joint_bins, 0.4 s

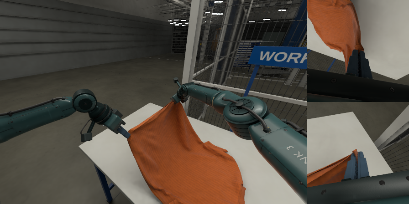R joints 94 3 -130 23 121 -29 157, 811 -142 1111, 77 13 -63, 48 -77 42, 3. L joints 83 49 -78 107 92 -67 16, 485 111 1111, 21 -47 -86, 68 70 -22, 3. Torso joints 499. Base. Head 0 28. Camera 120 0 1455, 88 0 -47, 0 -100 0

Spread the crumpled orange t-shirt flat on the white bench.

128 126 122 131 117 128 117 2 127 126 126 126 129 126 128 1 128 128 128 128 128 128
